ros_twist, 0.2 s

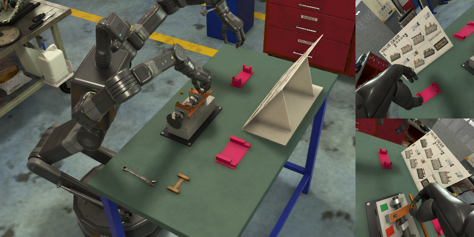R 483 19 994, 0 0 -100, 94 34 0, 0, tips 15 36 124, 16 58 125, 7 45 63, -10 43 56, -22 41 51. L 567 284 1062, 0 0 -100, -93 37 0, 46, tips 14 -16 125, 24 -76 125, 6 -77 125, -10 -40 66, -21 -39 59. Camera 797 -1372 2119, -22 71 -67, 97 23 -7

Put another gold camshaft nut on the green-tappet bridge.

right_twist: {linear: {x: 0.003, y: 0.002, z: 0.000}, angular: {x: 0.00, y: 0.00, z: -2.14}}
right_gripper: {position: 0.000}
right_thumb: {thumb_x: 0.000, thumb_y: 0.000, thumb_z: 0.000}
right_index: {index_x: 0.000, index_y: 0.000, index_z: 0.000}
right_middle: {middle_x: 0.000, middle_y: 0.000, middle_z: 0.000}
right_ring: {ring_x: 0.000, ring_y: 0.000, ring_z: 0.000}
right_little: {little_x: 0.000, little_y: 0.000, little_z: 0.000}
left_twist: {linear: {x: 0.000, y: 0.000, z: 0.000}, angular: {x: 0.00, y: 0.00, z: 0.00}}
left_gripper: {position: 0.046}
left_thumb: {thumb_x: 0.000, thumb_y: 0.000, thumb_z: 0.000}
left_index: {index_x: 0.000, index_y: 0.000, index_z: 0.000}
left_middle: {middle_x: 0.000, middle_y: 0.000, middle_z: 0.000}
left_ring: {ring_x: 0.000, ring_y: 0.000, ring_z: 0.000}
left_little: {little_x: 0.000, little_y: 0.000, little_z: 0.000}
